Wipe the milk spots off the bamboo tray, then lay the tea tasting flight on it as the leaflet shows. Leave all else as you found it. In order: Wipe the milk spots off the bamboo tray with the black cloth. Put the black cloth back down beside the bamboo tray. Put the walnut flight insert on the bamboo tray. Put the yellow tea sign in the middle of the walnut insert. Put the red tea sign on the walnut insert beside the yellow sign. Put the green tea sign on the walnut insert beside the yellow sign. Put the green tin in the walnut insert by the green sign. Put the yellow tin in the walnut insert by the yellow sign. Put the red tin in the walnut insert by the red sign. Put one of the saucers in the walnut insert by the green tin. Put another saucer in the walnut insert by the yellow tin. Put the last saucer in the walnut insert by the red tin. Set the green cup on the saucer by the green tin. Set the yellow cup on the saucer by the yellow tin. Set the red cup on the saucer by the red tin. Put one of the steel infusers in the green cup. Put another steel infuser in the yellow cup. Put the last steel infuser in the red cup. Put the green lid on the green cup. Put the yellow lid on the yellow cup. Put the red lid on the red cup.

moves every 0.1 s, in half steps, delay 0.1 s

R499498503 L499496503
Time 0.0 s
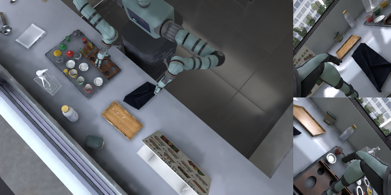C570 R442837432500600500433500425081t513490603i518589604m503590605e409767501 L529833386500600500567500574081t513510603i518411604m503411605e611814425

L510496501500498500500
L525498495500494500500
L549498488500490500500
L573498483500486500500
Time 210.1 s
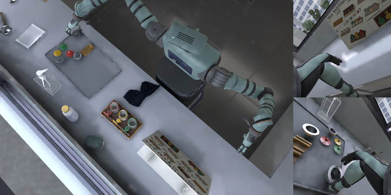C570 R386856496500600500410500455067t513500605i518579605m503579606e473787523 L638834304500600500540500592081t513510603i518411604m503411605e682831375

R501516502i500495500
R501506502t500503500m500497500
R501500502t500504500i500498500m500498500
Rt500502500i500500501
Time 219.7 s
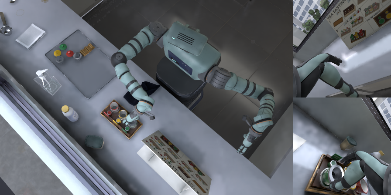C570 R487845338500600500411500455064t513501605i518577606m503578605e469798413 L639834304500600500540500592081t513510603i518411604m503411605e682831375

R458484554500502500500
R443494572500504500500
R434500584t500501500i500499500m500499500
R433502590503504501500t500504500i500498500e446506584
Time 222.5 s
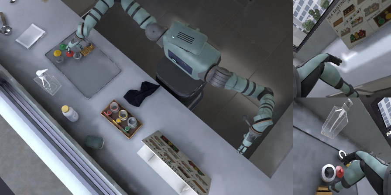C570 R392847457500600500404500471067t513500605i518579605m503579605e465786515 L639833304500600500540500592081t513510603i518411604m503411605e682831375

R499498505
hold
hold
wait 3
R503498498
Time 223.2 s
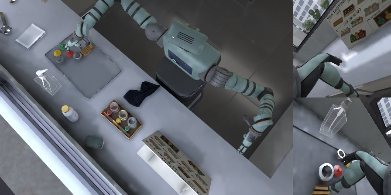C570 R392847458500600500404500471067t513500605i518579605m503579605e466786516 L639834304500600500540500592081t513510603i518411604m503411605e682831375

hold
hold
hold
R503506493
R503516486
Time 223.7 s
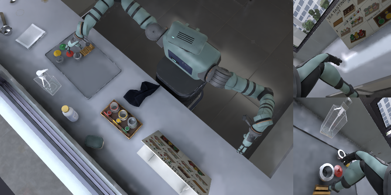C570 R392848457500600500404500471067t513500605i518579605m503579605e465786515 L639834304500600500540500592081t513510603i518411604m503411605e682831375

R503526482
R504534479499502498500
R503536486
R501534495t500502500i500498500m500497500
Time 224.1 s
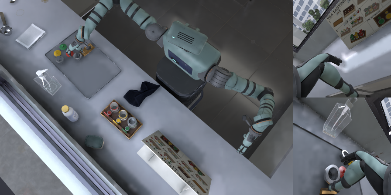C570 R392854453500600500404500472067t513500605i518579605m503579605e463788513 L639834304500600500540500592081t513510603i518411604m503411605e682831375

R502526499t500504500i500495500m500495500
R503516501t500504500
R503508501t500502500i500499500m500499500
R501500502t500506500i500497500m500498500
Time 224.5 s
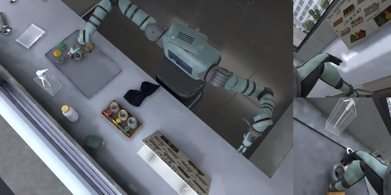C570 R393860452501600500404501472061t513502605i518576605m503576605e461790512 L639834304500600500540500592081t513510603i518411604m503411605e682831375

Rt500501500i500499500m500499500
Rt500505500i500496500m500498500
Rt500501500i500498500m500498500
Rt500507500i500493500m500493500
Rt500504500i500495500m500495500
Rt500504500i500495500m500495500
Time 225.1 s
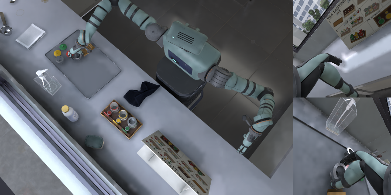C570 R393860452501600500404501472051t513507605i518571605m503572605e461790512 L639834304500600500540500592081t513510603i518411604m503411605e682831375

Rt500501500i500499500m500499500
Rt500505500i500497500m500498500
Rt500510499i500495499m500497499
Rt500512499i500494499
Rm501496499
Rt500512499i499493500m501495500
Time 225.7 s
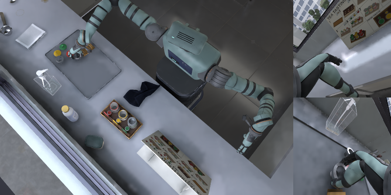C570 R393860452501600500404501472047t513509605i518567605m503570605e461790512 L639834304500600500540500592081t513510603i518411604m503411605e682831375

hold
Rm500494499
R503494501
R503482501
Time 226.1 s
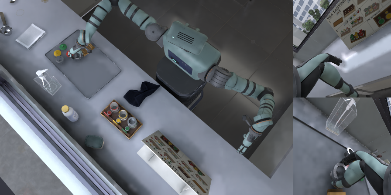C570 R393860452501600500404501472046t512510605i518567606m504570606e461790512 L639834304500600500540500592081t513510603i518411604m503411605e682831375

R506466494
R522454475
R539452453
R554462435
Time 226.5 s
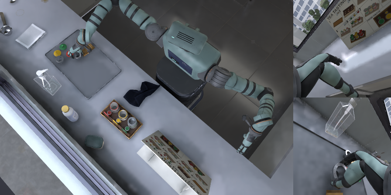C570 R395855450501600500404501472046t512509605i517567606m503569605e462789512 L638833304500600500540500592081t513510603i518411604m503411605e682831375

R562478425
R564484421
R565484418
R565484418e469512453
